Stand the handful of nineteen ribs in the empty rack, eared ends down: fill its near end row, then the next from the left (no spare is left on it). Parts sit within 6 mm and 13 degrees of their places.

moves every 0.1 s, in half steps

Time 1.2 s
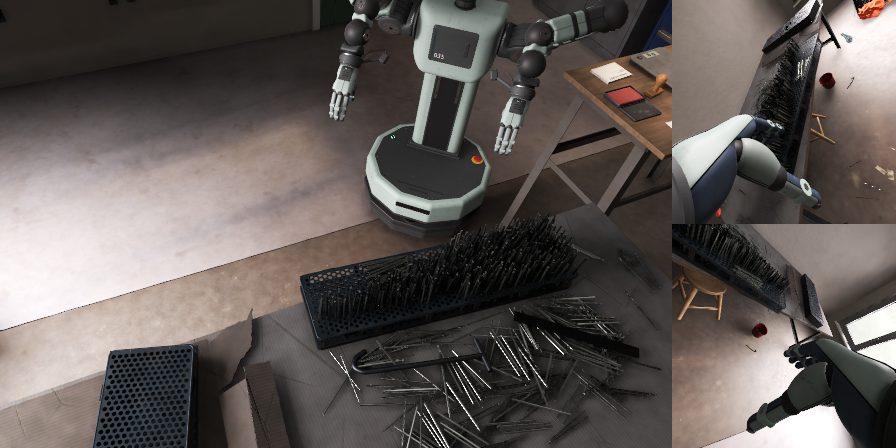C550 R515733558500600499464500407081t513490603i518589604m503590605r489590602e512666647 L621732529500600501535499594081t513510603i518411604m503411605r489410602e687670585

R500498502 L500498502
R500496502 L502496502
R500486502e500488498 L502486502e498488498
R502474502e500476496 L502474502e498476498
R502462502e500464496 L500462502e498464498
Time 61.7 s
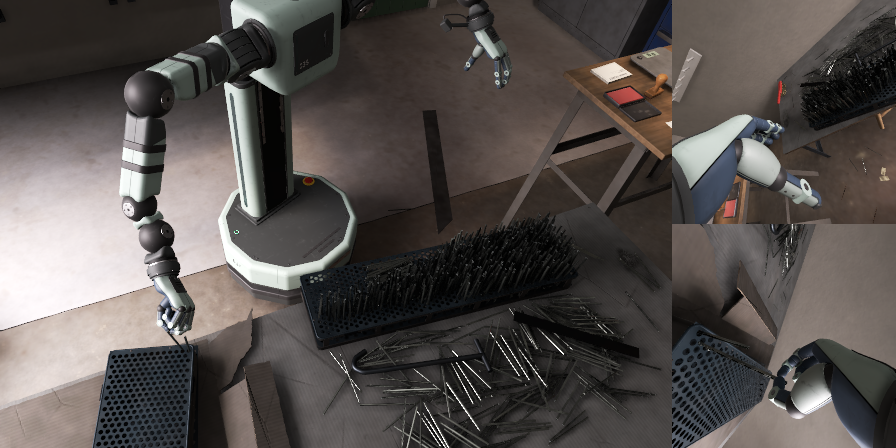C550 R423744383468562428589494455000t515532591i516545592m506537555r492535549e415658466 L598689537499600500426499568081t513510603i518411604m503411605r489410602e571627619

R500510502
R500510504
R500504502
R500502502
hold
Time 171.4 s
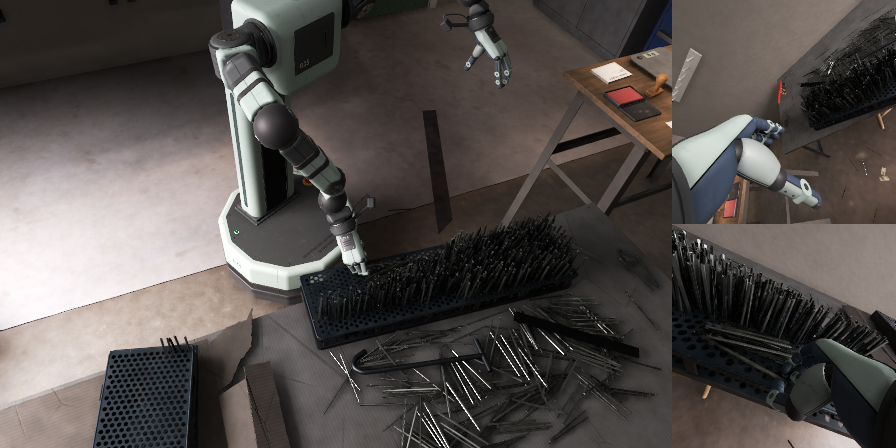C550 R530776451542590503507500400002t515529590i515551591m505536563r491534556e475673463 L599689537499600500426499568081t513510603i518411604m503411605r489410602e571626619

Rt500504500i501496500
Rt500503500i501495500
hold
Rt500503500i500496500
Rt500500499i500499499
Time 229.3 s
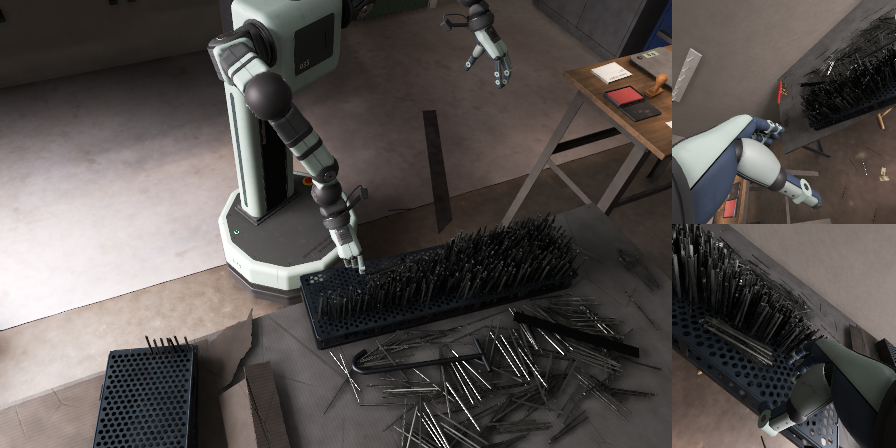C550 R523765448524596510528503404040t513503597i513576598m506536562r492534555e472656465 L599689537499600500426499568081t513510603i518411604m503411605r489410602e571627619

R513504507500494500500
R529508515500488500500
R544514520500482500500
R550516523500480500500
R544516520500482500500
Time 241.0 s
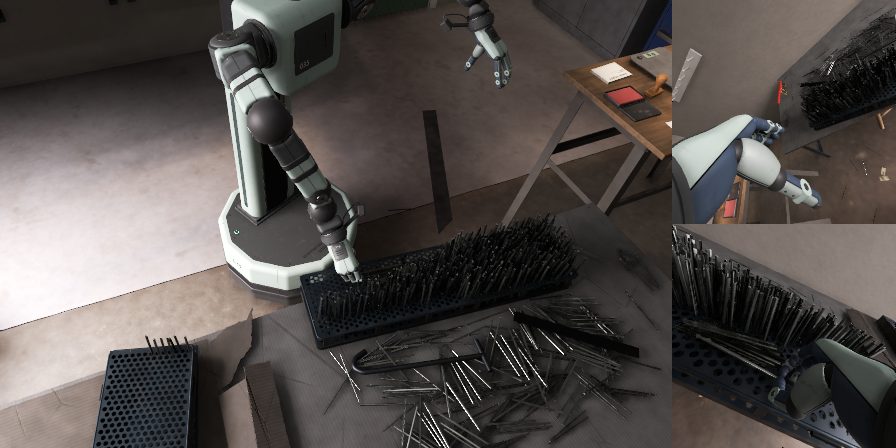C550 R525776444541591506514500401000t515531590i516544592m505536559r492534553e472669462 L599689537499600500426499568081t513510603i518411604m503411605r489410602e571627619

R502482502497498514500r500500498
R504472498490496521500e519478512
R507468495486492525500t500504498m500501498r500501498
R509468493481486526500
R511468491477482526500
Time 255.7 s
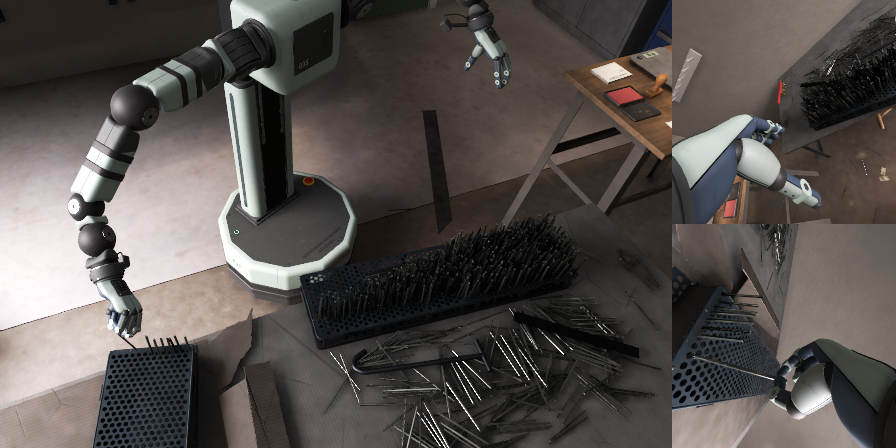C550 R399743381478572434588486455000t515533590i516545593m505537556r492535550e405668469 L598689537499600500426499568081t513510603i518411604m503411605r489410602e571626619

hold
hold
hold
R502496504498502498500
R504496504496502498500t500501501i500496497
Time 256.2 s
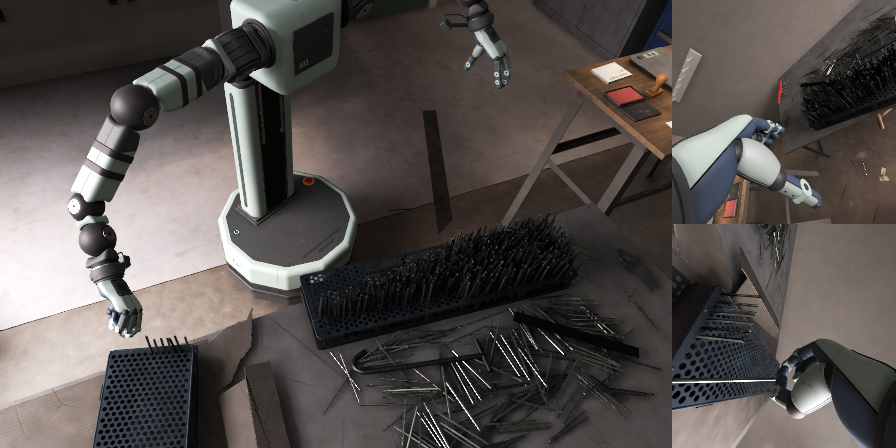C550 R400743381478571434588485454000t515534588i516545593m505537556r492535550e405668469 L598689537499600500426499568081t513510603i518411604m503411605r489410602e571626619

R506496505496502496500
R506498505496502496500
R506498505496504496500
R506496505494502497500
R506496505496502498500
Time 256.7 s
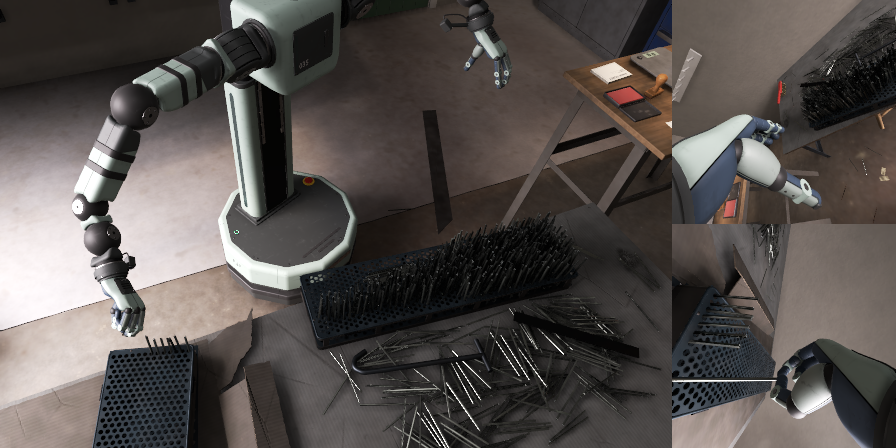C550 R401743381479569431586481454000t514535588i515545593m505537556r492535550e405668469 L598689537499600500426499568081t513510603i518411604m503411605r489410602e571626619

R504496504496502498500
R502496502
hold
hold
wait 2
R501494490496500496500
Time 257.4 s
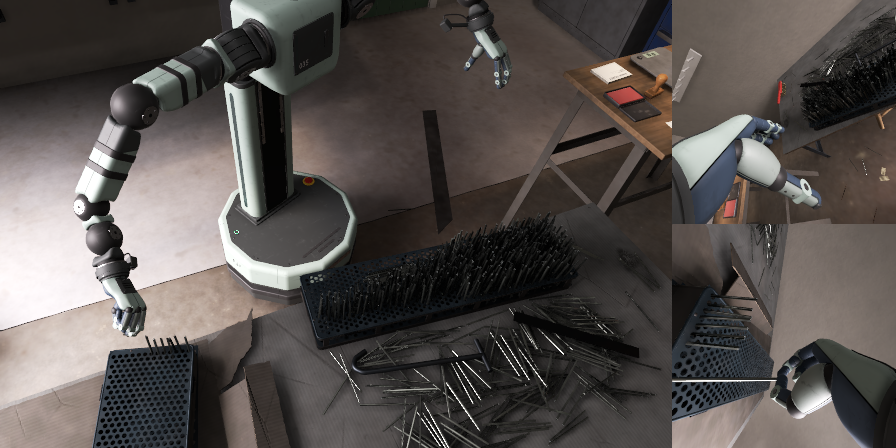C550 R402743381479569431586479453000t514535588i515545593m505537556r492535550e405668469 L598689537499600500426499568081t513510603i518411604m503411605r489410602e571626619

R504490478491500489500
R505488466483500484500
R504484462480500482500
R499486470478500480500
R500490482478500480500
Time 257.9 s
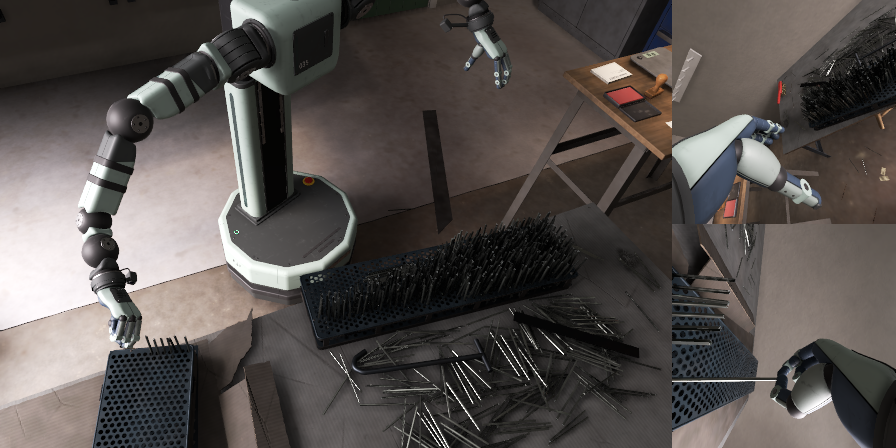C550 R402740373487561422582462457000t514535588i515545593m505537556r492535550e397682474 L598689537499600500426499568081t513510603i518411604m503411605r489410602e571626619

R501496492480500482500
R502496498483500486500
R502498502489500491500
R502498502493500493500
hold
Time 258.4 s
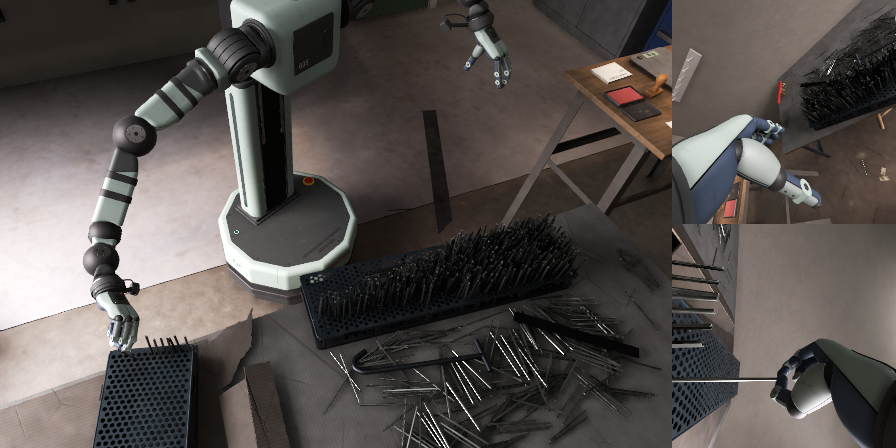C550 R402740371493552415577448462000t514535588i515545593m505537556r492535550e396696479 L598689537499600500426499568081t513510603i518411604m503411605r489410602e571627619

hold
hold
hold
hold
R499502514
R498506524
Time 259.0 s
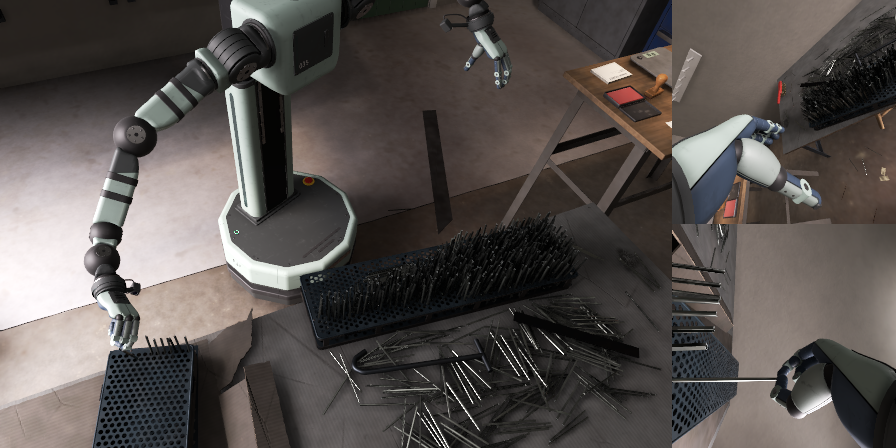C550 R402741373494552415576447462000t514535588i515545593m505537556r492535550e396696479 L598689537499600501426499568081t513510603i518411604m503411605r489410602e571626619

R497508528
R497506528
R497508530
R497508530
R498506524
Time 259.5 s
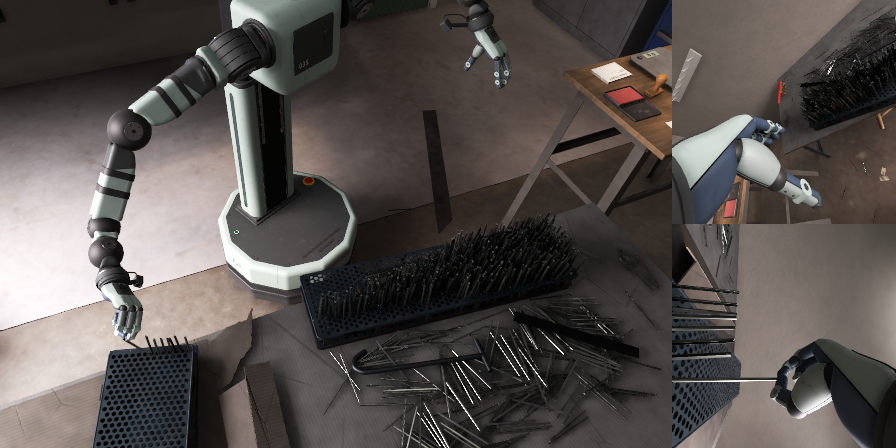C550 R402744379494552415576447463000t514535588i515545593m505537556r492535550e393693480 L598689537499600500426499568081t513510603i518411604m503411605r489410602e571626619

R498504520
R499502514
R499500510
hold
hold
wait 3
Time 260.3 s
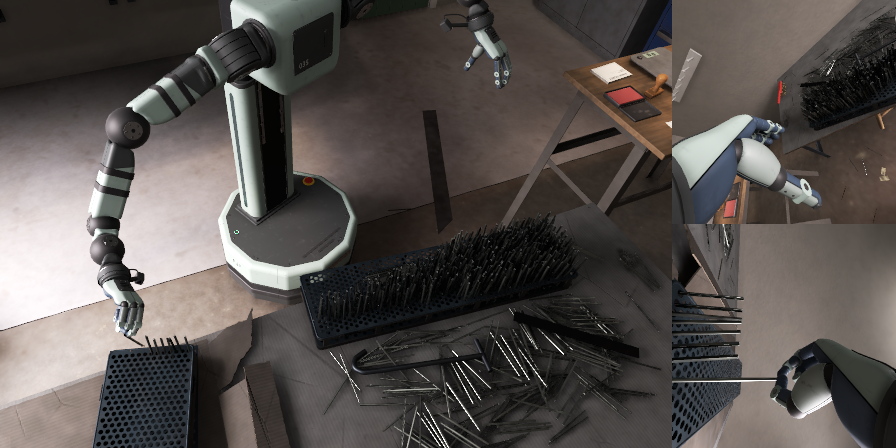C550 R402744382494552415576447463000t514535588i515545593m505537556r492535550e393692481 L598689537499600500426499568081t513510603i518411604m503411605r489410602e571626619

R500500500
R502502496
R503504492
R503504492
R503504494
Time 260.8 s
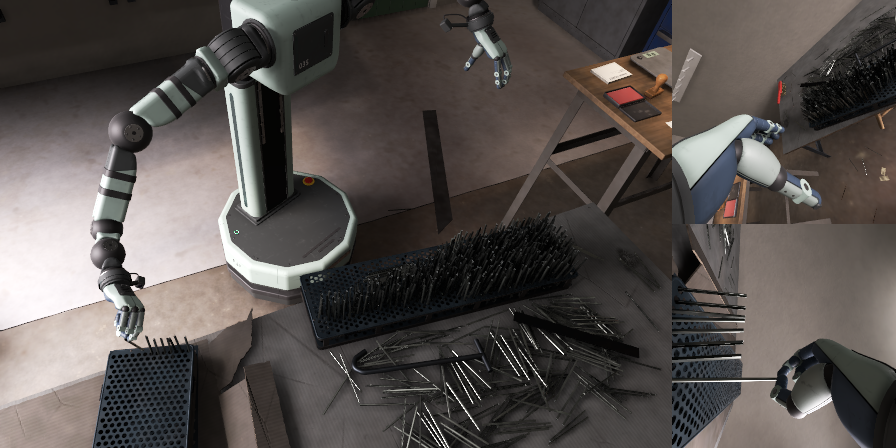C550 R402746380494552415576447463000t514535588i515545593m505537556r492535550e393695481 L598689537499600500426499568081t513510603i518411604m503411605r489410602e571626619

R502504496
R500500498
hold
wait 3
R502498500
R502500498
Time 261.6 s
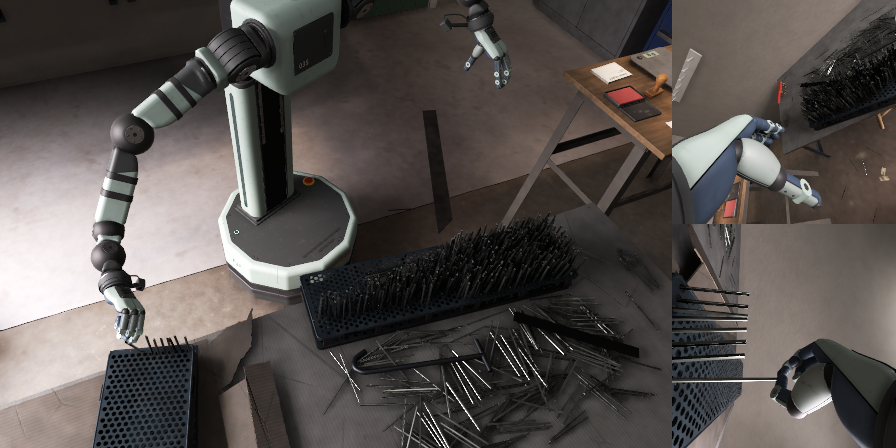C550 R402747379494552415576447463000t514535588i515545593m505537556r492535550e393697482 L598689537499600500426499568081t513510603i518411604m503411605r489410602e571626619

R500502500
R500504502
R500504504
R500502504
hold
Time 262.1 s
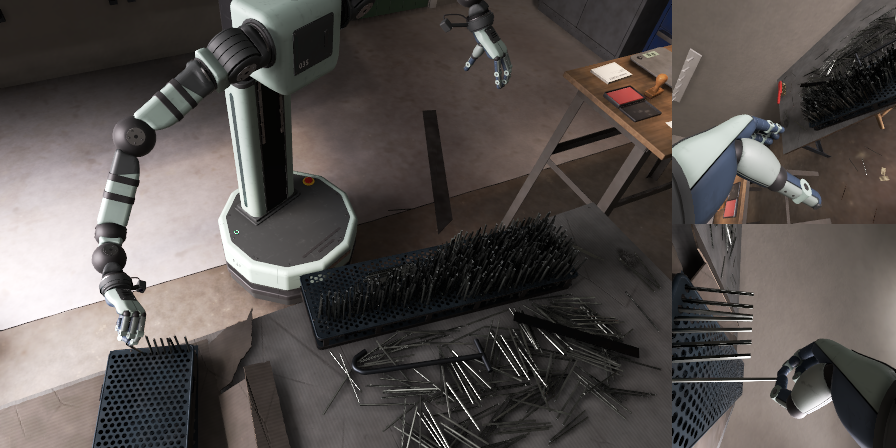C550 R402748378494552415576447462000t514535588i515545593m505537556r492535550e394699482 L598689537499600500426499568081t513510603i518411604m503411605r489410602e571626619

R500498502
hold
hold
hold
R500498504498500500500
R499498506
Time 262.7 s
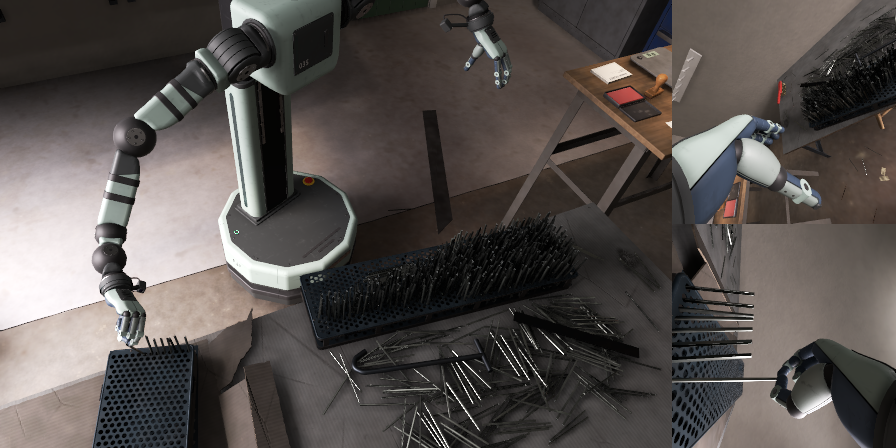C550 R402748378494552415576447463000t514535588i515545593m505537556r492535550e394699482 L598689537499600500426499568081t513510603i518411604m503411605r489410602e571626619

R499498506498500500500
R502496504496500500500
R502496504
R499496506498502500500
R499496506498502500500
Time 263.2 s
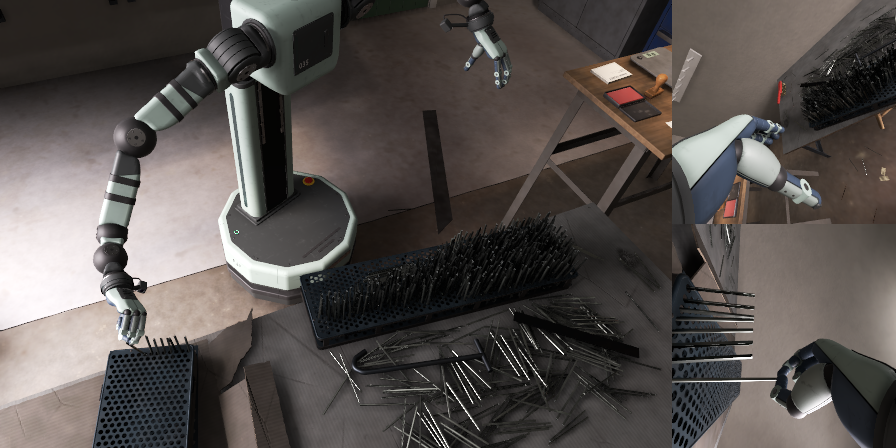C550 R402748379493550414576446463000t514535588i515545593m505537556r492535550e394699483 L598689537499600500426499568081t513510603i518411604m503411605r489410602e571626619

R499496506496500500500
hold
R500498504498500500500
R500498504498500500500
R499498506498500500500
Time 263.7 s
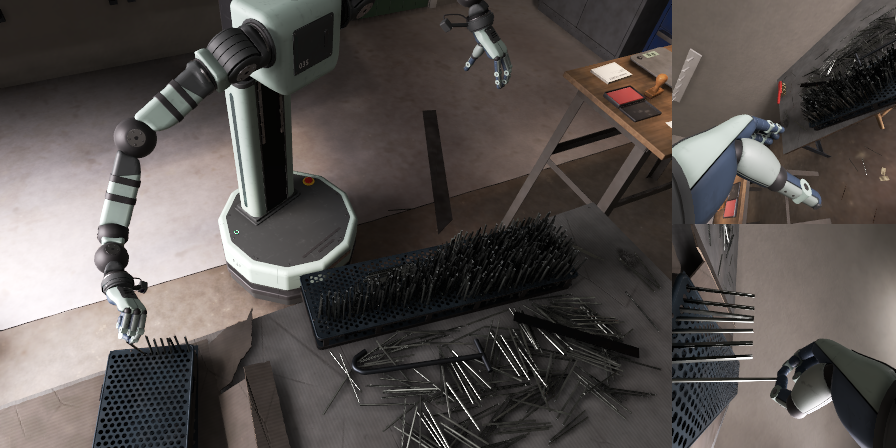C550 R402748380493548413576446464000t514535588i515545593m505537556r492535550e394700483 L598689537499600500426499568081t513510603i518411604m503411605r489410602e571626619

R499496506496500500500
hold
R502498504
R501498506498500500500
R499498506
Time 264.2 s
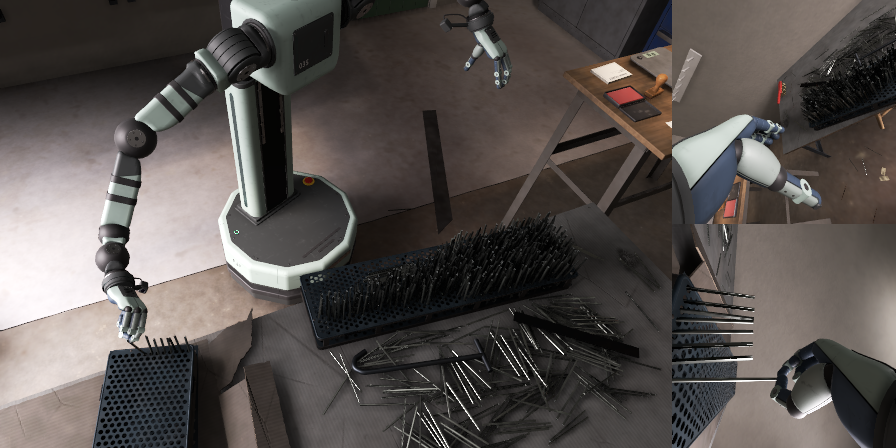C550 R402748380494546412576445466000t514535588i515545593m505537556r492535550e394701484 L598689537499600500426499568081t513510603i518411604m503411605r489410602e571626619

R499498506496500500500
R500496504
R500496504
R500496504498502502500
R499496506496502502500
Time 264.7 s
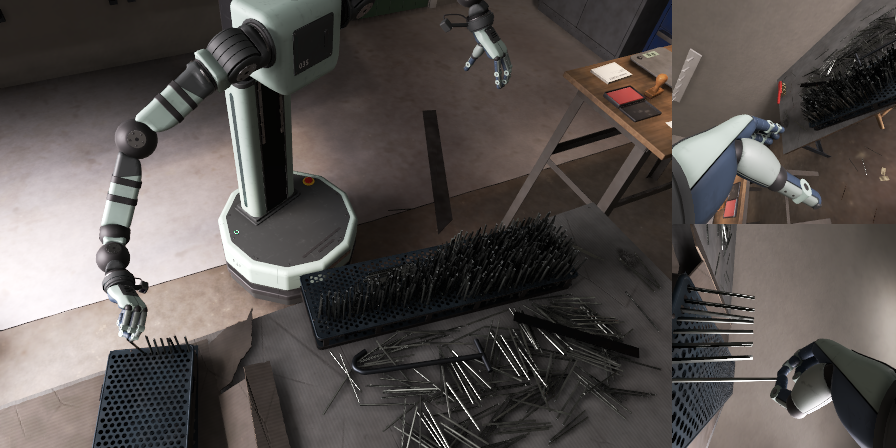C550 R402748381493544411576444466000t514535588i515545593m505537556r492535550e394702484 L598689537499600500426499568081t513510603i518411604m503411605r489410602e571626619

R499496506496500500500
R499498506
R500498504498500500500
R500498504
R499498506496500500500
